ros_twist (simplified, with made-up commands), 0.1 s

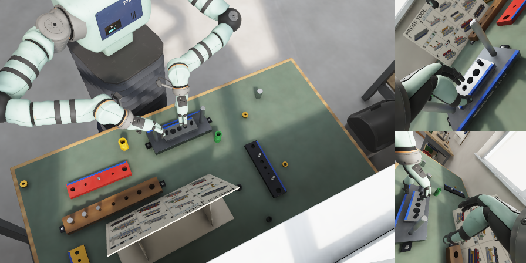R 446 -178 199, 9 15 -99, 79 59 16, 69, tips 12 -2 104, 20 80 106, 6 81 105. L 421 -16 71, 3 -2 -100, -88 48 -4, 35, tips 13 -15 104, 20 -63 105, 6 -63 105. Base. Camera 896 -439 1229, -30 33 -89, 68 73 4

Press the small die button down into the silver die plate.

right_twist: {linear: {x: 0.000, y: 0.000, z: 0.000}, angular: {x: 0.00, y: 0.00, z: 0.00}}
right_gripper: {position: 0.070}
right_thumb: {thumb_x: 0.000, thumb_y: 0.000, thumb_z: 0.000}
right_index: {index_x: 0.000, index_y: 0.000, index_z: 0.000}
right_middle: {middle_x: 0.000, middle_y: 0.000, middle_z: 0.000}
left_twist: {linear: {x: 0.037, y: 0.047, z: -0.027}, angular: {x: 0.00, y: 0.00, z: 0.00}}
left_gripper: {position: 0.035}
left_thumb: {thumb_x: 0.000, thumb_y: 0.000, thumb_z: 0.000}
left_index: {index_x: 0.000, index_y: 0.000, index_z: 0.000}
left_middle: {middle_x: 0.000, middle_y: 0.000, middle_z: 0.000}
cmd_vel: {linear: {x: 0.000, y: 0.000}, angular: {z: 0.00}}
